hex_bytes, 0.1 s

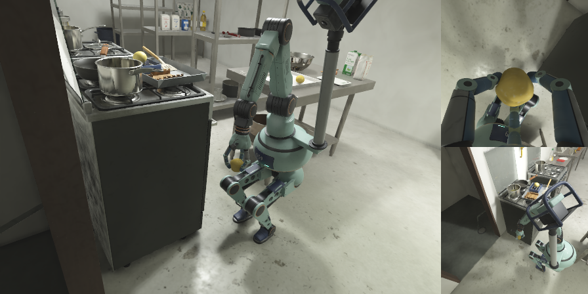R 133 635 977, -1 99 -14, -60 10 79, 46, tips 0 -30 147, 27 16 147, -27 16 147. Base. Camera 1314, 5 49 87, 100 -10 0

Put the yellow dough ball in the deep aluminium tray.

80179370D8268557D4B22800800800800800800800800800800800800
